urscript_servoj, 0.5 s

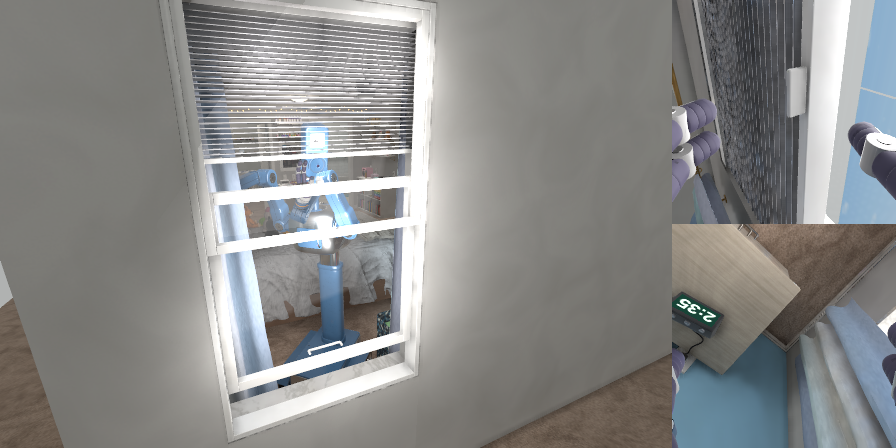R joints 161 0 79 0 -82 -90, 547 -225 1243, 0 0 -100, 0 100 0, 126, tips 0 -75 146, 12 74 147, -12 74 147. L joints 163 -14 97 -143 -92 138, 603 242 1576, 36 40 85, 55 64 -53, 84, tips 0 51 146, 12 -51 146, -12 -50 146. Torso joints 740. Camera 1686 832 1700, -88 -39 -27, -39 92 -3
servoj([2.8177, 0.0002, 1.3771, 0.0006, -1.4263, -1.5705]) # right
rq_move(0) # right
set_thumb([0.000, -0.075, 0.146]) # right
set_index([0.012, 0.074, 0.147]) # right
set_middle([-0.012, 0.074, 0.147]) # right
servoj([2.8377, -0.2432, 1.6950, -2.4921, -1.6014, 2.4153]) # left
rq_move(84) # left
set_thumb([0.000, 0.051, 0.146]) # left
set_index([0.012, -0.051, 0.146]) # left
set_middle([-0.012, -0.050, 0.146]) # left
set_torso([0.740])

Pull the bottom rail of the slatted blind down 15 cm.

halt
